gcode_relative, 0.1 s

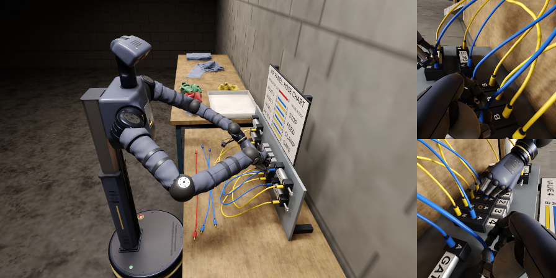R 682 -208 243, 70 -9 -71, 2 99 -10, 0, tips 18 37 107, 18 57 108, 6 44 74, -10 41 66, -22 39 59. L 679 -29 155, 69 -2 -72, 3 100 0, 0, tips 18 -36 107, 19 -57 108, 6 -43 74, -10 -41 66, -21 -39 59. Base. Camera 320 -1067 989, 7 84 -54, 100 -7 1

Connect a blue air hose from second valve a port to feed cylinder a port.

T1 G91 G1 X0.8 Y-0.3 Z-0.2
T1 M100 (thumb) 0.0 -0.1 -0.9
T2 G91 G1 X1.1 Y0.2 Z0.0
T2 M100 (thumb) 0.5 -1.4 -1.8
T2 M100 (index) -0.1 3.4 -1.7
